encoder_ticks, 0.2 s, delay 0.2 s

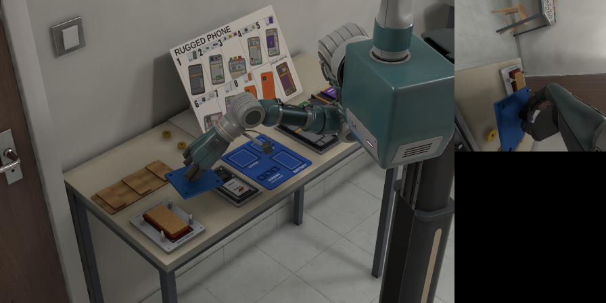R joints -24 21 17 135 26 -64 -51, 397 -299 107, 39 -47 -79, 75 66 -2, 17, tips 16 26 124, 24 60 126, 7 56 125, -10 43 56, -22 42 51. Torso joints 760. Base. Camera 743 1048 1205, -25 -76 -60, -94 33 -2
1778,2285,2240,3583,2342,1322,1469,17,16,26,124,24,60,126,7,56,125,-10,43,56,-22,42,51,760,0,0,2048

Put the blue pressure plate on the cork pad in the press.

1943,2297,2107,3479,2337,1299,1438,2,17,51,116,21,46,121,5,46,119,-10,43,56,-21,41,52,761,0,0,2048
